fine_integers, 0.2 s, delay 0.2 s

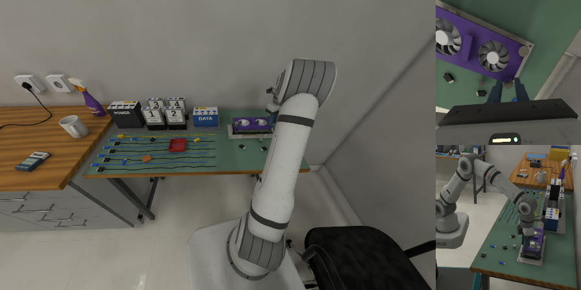R 559 -321 94, 0 0 -100, 26 -97 0, 26. Camera 2 131 590, 67 -17 -72, -24 -97 0
55921,-32116,9352,31098,4124,38,2637

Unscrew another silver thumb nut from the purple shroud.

55894,-32138,9326,31118,4040,32,37
